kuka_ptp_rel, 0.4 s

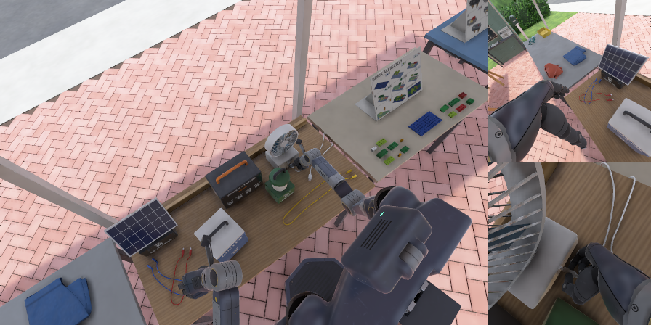R joints 33 30 -20 53 17 -61 87, 591 -345 39, 46 57 -68, 3 -77 -64, 0, tips 18 36 106, 18 57 109, 6 46 62, -11 43 56, -22 42 51. L joints 78 102 -55 116 78 -110 101, 407 352 500, 21 -15 -96, -43 -90 5, 96, tips 15 12 123, 21 -106 124, 4 -106 125, -13 -107 122, -28 -104 102. Torso joints 715. Base. Camera 144 246 1426, 42 -27 -87, -71 -70 -13

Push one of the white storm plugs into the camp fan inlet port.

R: PTP_REL {A1 -3.72, A2 -1.24, A3 -4.33, A4 2.31, A5 -16.69, A6 -0.34, A7 10.80}
R: SET_index({index_x 0.4, index_y -0.7, index_z -1.1})
